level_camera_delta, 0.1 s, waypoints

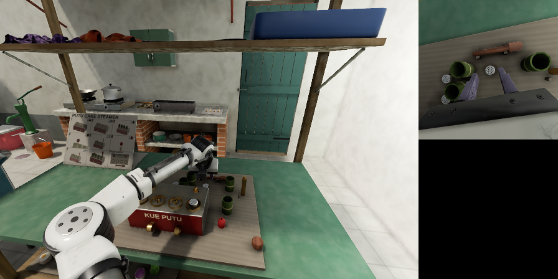R -19 457 624, 3 88 48, 100 1 -9, 45. Base. Head 20 24. Camera 539, 0 41 91, 100 0 0

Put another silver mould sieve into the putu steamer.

R502526511497503500500 B500500500 E499501
